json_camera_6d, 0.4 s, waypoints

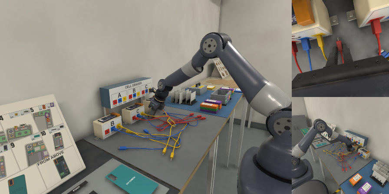R 38 117 1008, -32 81 49, 57 -25 79, 17. Base. Camera 410, -4 -96 -28
{"arm": {"position": [0.038, 0.117, 1.008], "rotation": [-0.761, -0.524, 0.383, 0.567, -0.249, 0.785], "gripper": 0.017}, "base": [0.000, 0.000, 0.000]}

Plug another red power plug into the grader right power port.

{"arm": {"position": [0.033, 0.116, 1.010], "rotation": [-0.702, -0.550, 0.452, 0.648, -0.232, 0.725], "gripper": 0.017}, "base": [0.000, 0.000, 0.000]}
